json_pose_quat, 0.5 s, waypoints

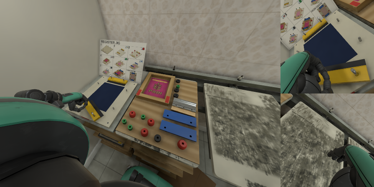R 449 -326 957, 1 -2 -100, 100 -1 1, 96, tips 15 -12 123, 21 106 124, 4 106 125, -13 107 122, -28 104 102. L 225 515 872, 2 -3 -100, -99 -11 -1, 0, tips 17 -39 106, 19 -51 107, 7 -44 68, -10 -41 61, -21 -40 55. Base. Head 30 38. Camera 119 71 1286, 60 38 -71, 49 -87 -4
{"right": {"position": [0.449, -0.326, 0.957], "rotation": [0.009, 0.709, 0.705, -0.002], "gripper": 0.096, "thumb": [0.015, -0.012, 0.123], "index": [0.021, 0.106, 0.124], "middle": [0.004, 0.106, 0.125], "ring": [-0.013, 0.107, 0.122], "little": [-0.028, 0.104, 0.102]}, "left": {"position": [0.225, 0.515, 0.872], "rotation": [0.008, 0.745, -0.667, 0.017], "gripper": 0.000, "thumb": [0.017, -0.039, 0.106], "index": [0.019, -0.051, 0.107], "middle": [0.007, -0.044, 0.068], "ring": [-0.010, -0.041, 0.061], "little": [-0.021, -0.040, 0.055]}, "base": [0.000, 0.000, 0.000], "head": [0.522, 0.663]}

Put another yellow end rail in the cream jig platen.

{"right": {"position": [0.449, -0.327, 0.957], "rotation": [0.009, 0.708, 0.706, -0.007]}, "left": {"position": [0.236, 0.512, 0.864], "rotation": [0.003, 0.680, -0.733, 0.011], "gripper": 0.028, "thumb": [0.015, -0.017, 0.108], "index": [0.016, -0.078, 0.107], "middle": [0.007, -0.044, 0.072], "ring": [-0.010, -0.041, 0.064], "little": [-0.021, -0.040, 0.058]}}
